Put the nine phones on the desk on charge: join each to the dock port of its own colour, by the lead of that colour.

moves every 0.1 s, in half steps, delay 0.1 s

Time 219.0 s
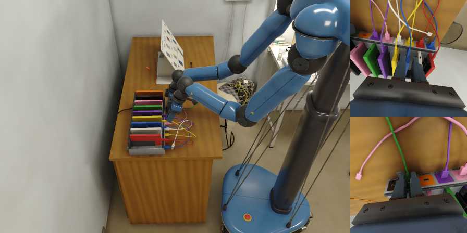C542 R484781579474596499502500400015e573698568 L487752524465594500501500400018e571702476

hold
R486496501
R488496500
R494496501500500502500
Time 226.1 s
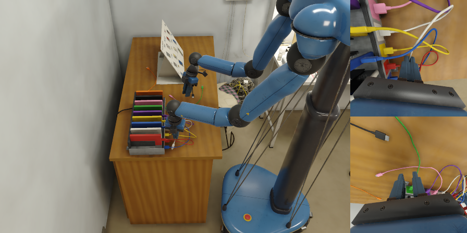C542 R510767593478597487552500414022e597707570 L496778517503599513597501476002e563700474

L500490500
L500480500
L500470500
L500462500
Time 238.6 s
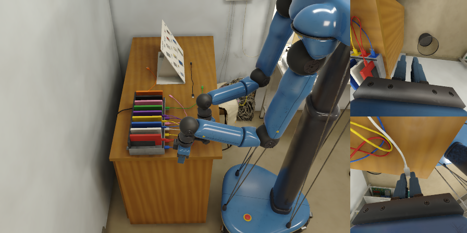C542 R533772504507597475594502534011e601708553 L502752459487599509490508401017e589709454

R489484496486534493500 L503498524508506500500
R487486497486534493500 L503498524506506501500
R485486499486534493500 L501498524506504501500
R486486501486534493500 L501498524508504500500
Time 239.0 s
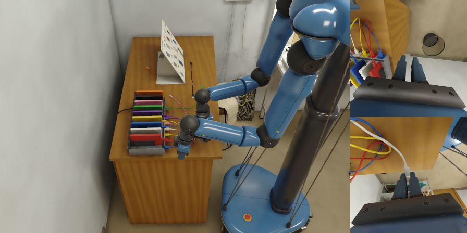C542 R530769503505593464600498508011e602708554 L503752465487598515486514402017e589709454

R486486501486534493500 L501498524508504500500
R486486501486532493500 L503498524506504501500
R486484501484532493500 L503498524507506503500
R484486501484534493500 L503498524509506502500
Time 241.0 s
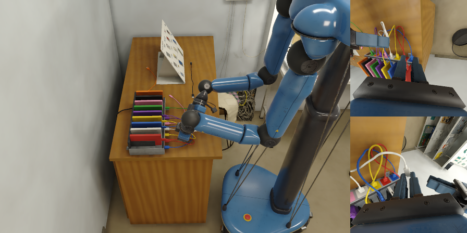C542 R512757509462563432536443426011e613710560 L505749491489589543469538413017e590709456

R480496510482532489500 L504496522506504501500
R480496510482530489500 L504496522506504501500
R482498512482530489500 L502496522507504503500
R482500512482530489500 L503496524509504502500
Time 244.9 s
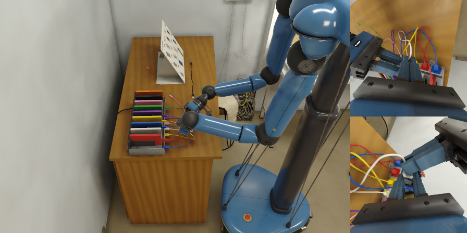C542 R499756516433547443477414455023e616710560 L507757513490581558461550423006e590709457

R535476530
R545474550505498497500 L496496499496498499500
R538484568517494492500 L488494500488492500500
R526498578526492487500 L480492502484488501500
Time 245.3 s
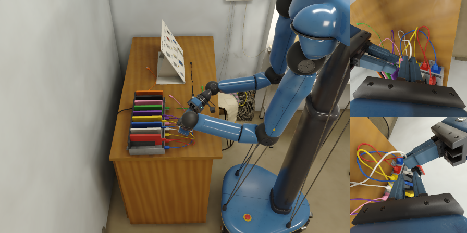C542 R506752524434550444476416452023e624710561 L506757512490582556462549421006e588709458

R516508580531490483500 L478492500482486500500
R512510581533490481500 L475492499482486500500
R513510583533492481500 L476492501482486502500
R517508584532492479500 L478492500482486504500
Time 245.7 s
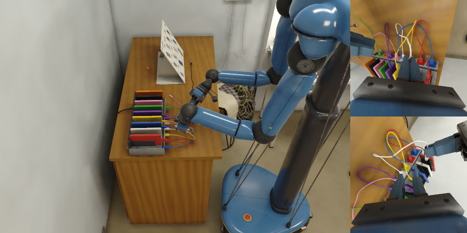C542 R510753542445570454471432433023e622710560 L501755512484589543471537412006e585708460

R520504586532490479500 L478492500480484504500
R520502588532490479500 L480492502480484504500
R520502590532492479500 L480492502483484506500
R523500591532492479500 L480494500483484506500
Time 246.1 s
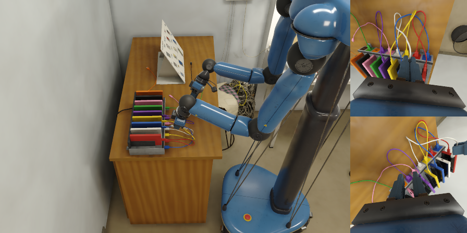C542 R515754561460586469468455417023e616710561 L496754513477593527481523405006e581707464

R525496591532490477500 L480494500483484506500
R527494592532490477500 L480492500483484506500
R527492594532492477500 L482494500481484508500
R529490590530492478500 L484494501483484508500
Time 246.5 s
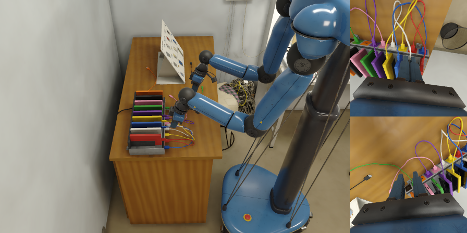C542 R521754581476596488469481407023e609709564 L491753513471595512493510401006e578706468

R527490582526492478500 L486494501485486507500
R518492560519494484500 L490494500489490506500
R508496527
hold
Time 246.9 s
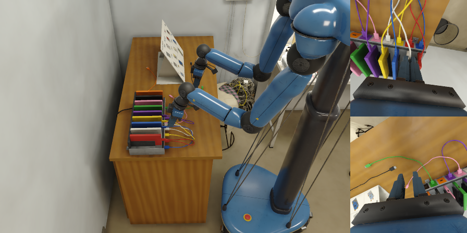C542 R525752595489599503472499404023e605709566 L489751513465594499501500400006e576705470

R500498500
R500498500
hold
L500504500
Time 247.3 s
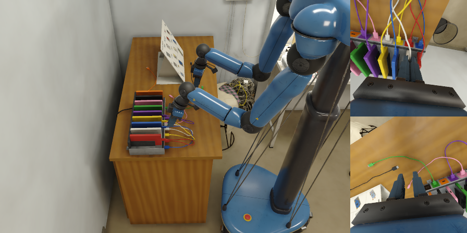C542 R525752596489599503472500404023e605709566 L489751513465594500501500400006e576705470

L500526500
L500548500500498498500
L500552500
L498544500
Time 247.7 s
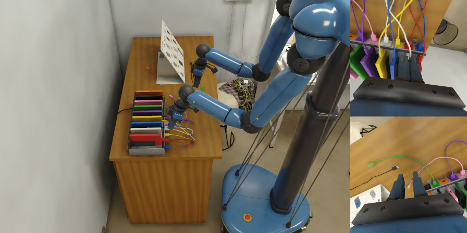C542 R525752596489599503472500404023e605709566 L489759513466594499502500400006e576705470

L498534500
L498526498
L496518499
L494512499
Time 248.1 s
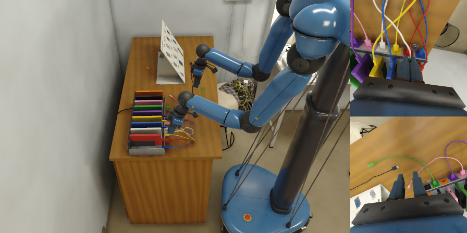C542 R525752596489599503472500404023e605709566 L488766513466594499502500400006e575705471

L492506500
L492500502
L494498501
L494500499
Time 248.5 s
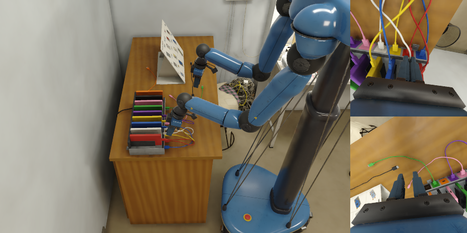C542 R525752596489599503472500404023e605709566 L486767513466594499502500400006e574704471

L492500500500500502500
L490500500
L485500499501500504500
L482500500
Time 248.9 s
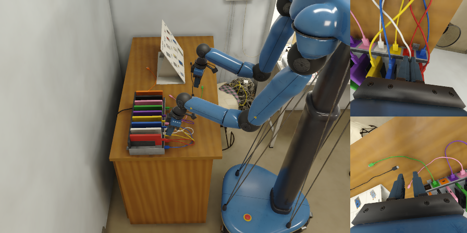C542 R526752596489599503472500404023e605709566 L486767513466594499502500400006e573704471

L477500499499500506500
L473500499
L471500500
hold
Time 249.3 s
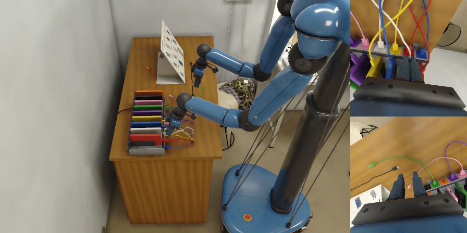C542 R526751596489599503472500404023e605709566 L486767513466594499502499400006e573704472

hold
hold
L480500500501498504500
L488500500502498502500
L494500499
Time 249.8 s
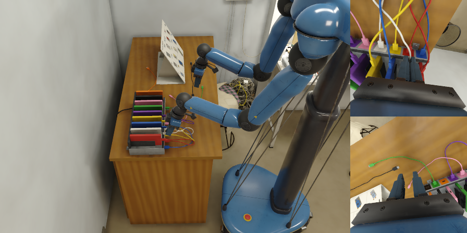C542 R526752596489599503472500404023e605709566 L486767513466594499503500400006e573704471

L496502499500500500500
hold
hold
L492502500
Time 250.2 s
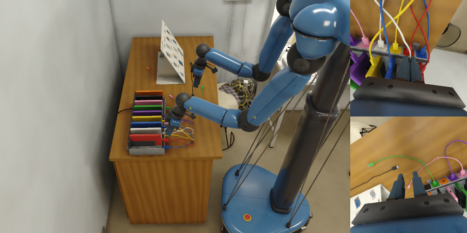C542 R525752596489599503472500404023e605709566 L486767513466594499503500400006e573704471

L490502500
hold
L490502500
hold
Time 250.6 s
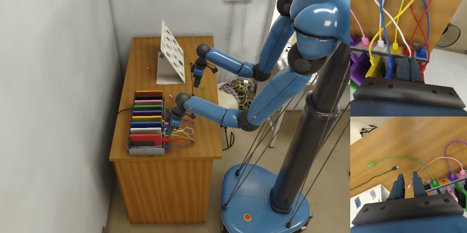C542 R526752596489599503472500404023e605709566 L486767513467594499503500400006e572704472

hold
L494504499
L496506501
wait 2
L496504499
L494500499500502502500
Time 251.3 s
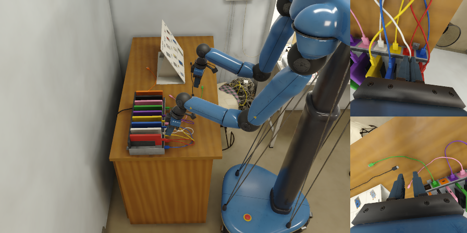C542 R526752596489599503472500404023e605709566 L486767513466594499503500400006e573704471

L490500500
L485500499501500504500
L480500500
L476500501499500506500
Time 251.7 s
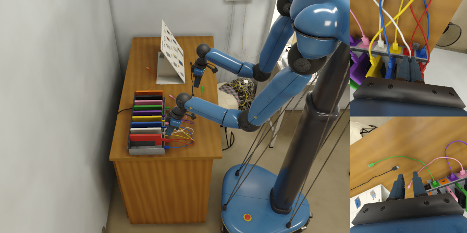C542 R526751596489599503472500404023e605709566 L486767513466594499502500400006e573704471

L476500501
L482500500
hold
hold
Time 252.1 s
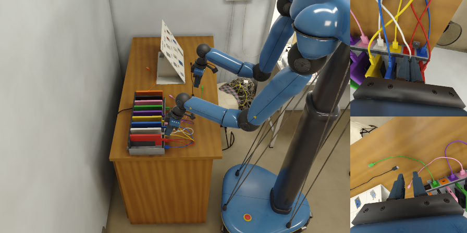C542 R526752596489599503472500404023e605709566 L484767513465594499502500400006e572704472

hold
hold
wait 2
L490500500500500500500
L498500500502500498500
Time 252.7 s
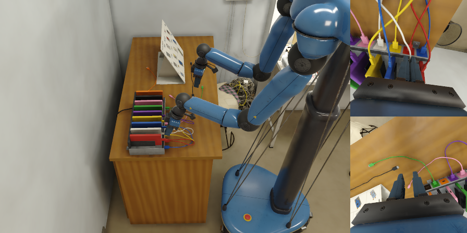C542 R526752596489599503472500404023e605709566 L484767513465594499502500400006e572703472

L502500502
L504500501
hold
hold
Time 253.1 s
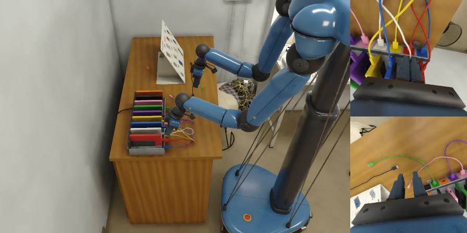C542 R525752596489599503472500404023e605709566 L485767513465594500502500400006e573704471

L500500500
L496500499
hold
R500500500
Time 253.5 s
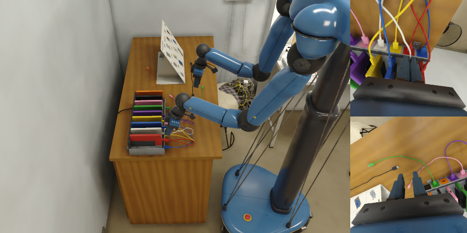C542 R525752596489599503472500404023e605709566 L485767513466594500502500400006e573704471

hold
L498500500
L498500500500498500512
hold
hold
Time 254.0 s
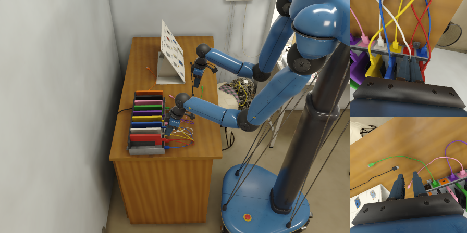C542 R526752596489599503472500404023e605709566 L485767513466594499503500400006e572703472

hold
R500500500500500500497 L502494500
L508464500
R500500502500502500500 L512434500500502500500
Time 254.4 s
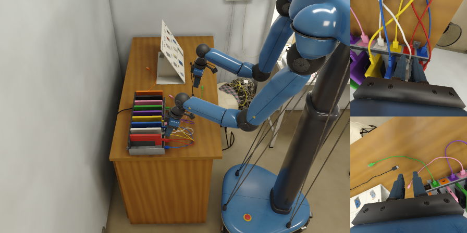C542 R525752596489599503472500404023e605709566 L484766513466594499503500400018e573704471

R502502510500508500500 L514432499
R506506519500516500500 L515446501
R508510531500526498500 L509470502
R508514539499534496500 L502490502
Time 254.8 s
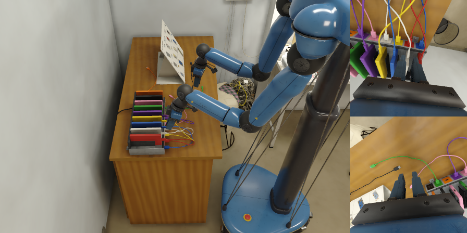C542 R526753599490599504463500407020e605709566 L487752513465594500502501400018e575705471

R509516543499536496500
R511516543500536498500
R513514542500536498500
R513512542500536498500
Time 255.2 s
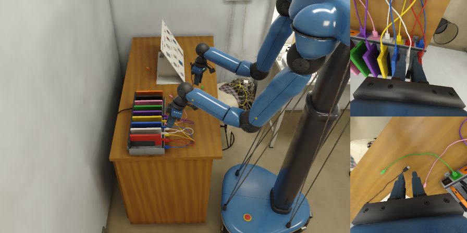C542 R528757608493600505439500420020e602708569 L487752513466594500502500400018e575704471

R513514542500538498500
R513514542500538498500
R511514543500536500500
R511514543500536500500
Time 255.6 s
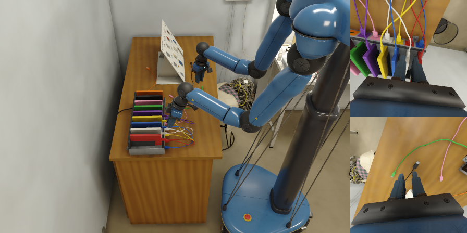C542 R531760618496600506419501441020e600707572 L487752513466594500502500400018e575704471

R513512542500536500500
R515512542500536500500
R515512542500536500500
R515512542502536500500
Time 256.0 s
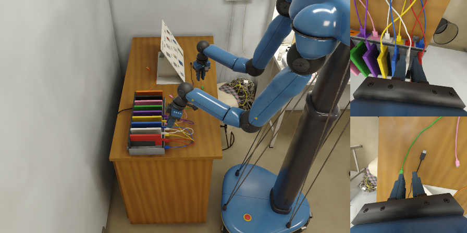C542 R534763627498600506406501465020e598706576 L487752513466594500502500400018e575704471

R515512542502536500500
R514514540500536500500
R514512540500536500500
R514510538500534502500
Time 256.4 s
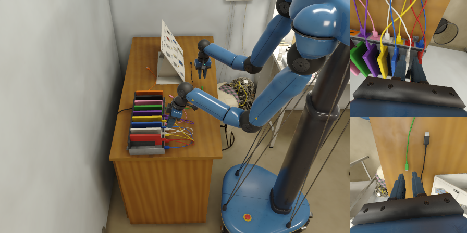C542 R537766636500600507400501493020e596705580 L487752513466594500502500400018e575704471

R509506525500522502500
hold
hold
hold
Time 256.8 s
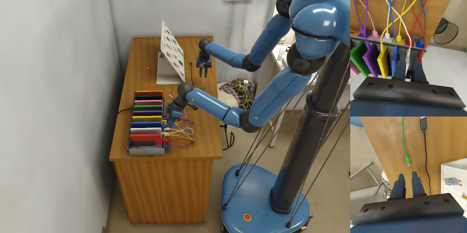C542 R538767641500600507400500506020e596705582 L487752513466594500502500400018e575704471

hold
R500530500
R500560500
R500568500
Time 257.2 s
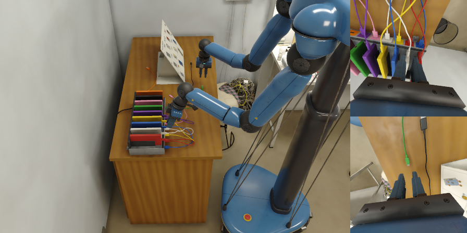C542 R538772641501600507400500506020e595704582 L487752513466594500502500400018e575704471

R500560500
R500548498
R500534498
R500524500
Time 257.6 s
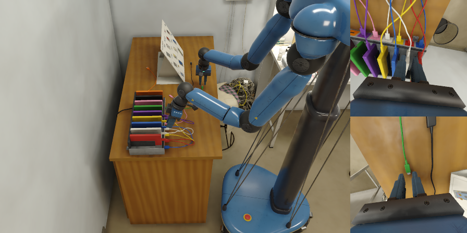C542 R538784641501600507400500506020e594703584 L487752513466594500502500400018e575704471

R500518500
R500510500
hold
R500500500502500500480
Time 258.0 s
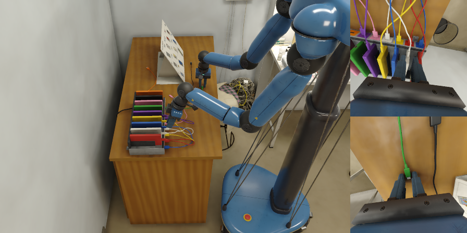C542 R538787641500600507400500506020e593703584 L487752513466594500502500400018e575704471

hold
hold
hold
hold
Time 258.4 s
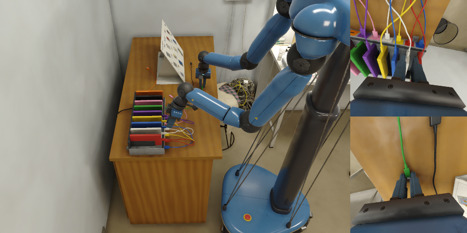C542 R538787641501600508400500506011e593703584 L487752513466594500502500400018e575704471

hold
R502498500
R501490496
R501480494
R500470492
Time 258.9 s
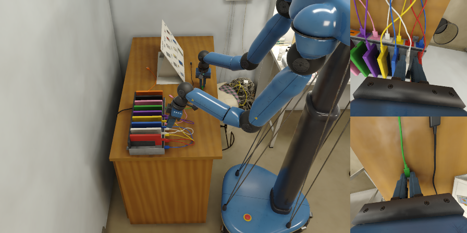C542 R538785640501600508400500506011e594704583 L487752513466594500502500400018e575704471

R498464490
R498476492
hold
hold
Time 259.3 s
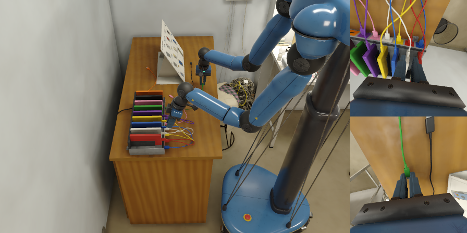C542 R538780638501600508400500506011e595705581 L487752513466594500502500400018e575704471

hold
hold
hold
R484492481491488506500 L506498519505504497500
R466486462482478514500 L510498539509510496500
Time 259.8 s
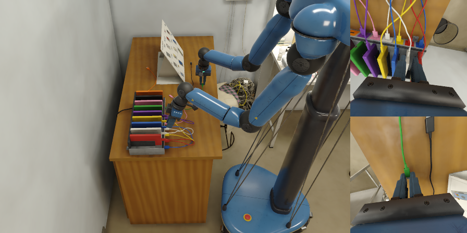C542 R538780638500600507400500505011e595704581 L487752513466594500502501400018e575704471

R460486455479476517500 L512500547511512496500
R462488455479474517500 L512500547511512496500
R462488453479474519500 L514498548511512496500
R463490450482474520500 L514498548511512496500
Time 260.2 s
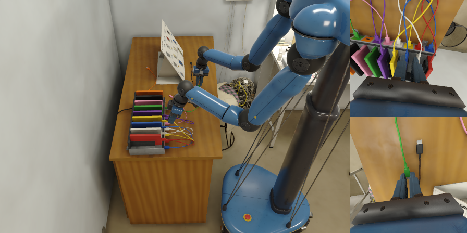C542 R529777628488599490402487486011e595704581 L490752524470595511493509401018e574704473

R463490448482474520500 L514498546514512497500
R463488448482474522500 L514496546514512497500
R463486450484476522500 L514496546511510496500
R465486450484476522500 L514496548511510496500
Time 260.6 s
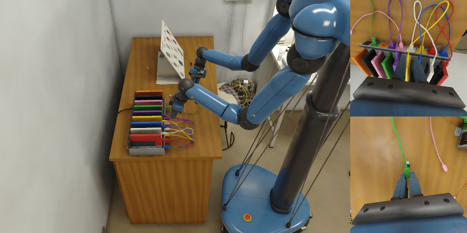C542 R521775617476594474410469470011e594704581 L493751534474594522484519403018e573703475

R466482452484476524500 L515496546514512497500
R466480452485478526500 L515496546514512497500
R465478450485478526500 L515496546512512498500
R468478451485478526500 L515494546512512498500
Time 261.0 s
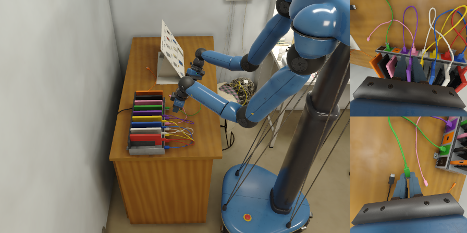C542 R513771606466585459423450460011e593704581 L496751545478592533477528407018e572702477

R470476451485478526500 L515494546514512497500
R470474451487478525500 L517494545514510497500
R471474449487478527500 L517494545514510497500
R473472448487478527500 L517492545514512497500
